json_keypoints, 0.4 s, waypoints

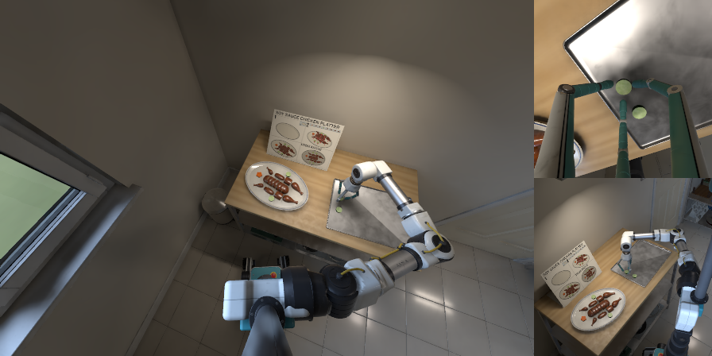R 475 -463 31, 0 0 -100, -98 -18 0, 41, tips 0 -27 200, 23 13 200, -23 14 200. Base. Camera 62 -14 1036, 49 -1 -87, -4 -100 -1
{"arm": {"points": [475.1, -462.8, 151.0, 505.2, -457.5, 31.0, 445.1, -468.6, 31.0], "thumb": [0.0, -27.2, 199.5], "index": [23.0, 13.2, 199.7], "middle": [-23.3, 13.8, 199.6]}, "base": [0.0, 0.0, 0.000]}

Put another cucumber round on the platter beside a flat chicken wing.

{"arm": {"points": [474.8, -463.0, 136.6, 505.3, -457.7, 16.7, 445.1, -468.8, 16.5], "thumb": [0.0, -27.3, 199.5], "index": [22.8, 13.9, 199.7], "middle": [-23.7, 14.2, 199.6]}, "base": [0.0, -0.1, 0.000]}
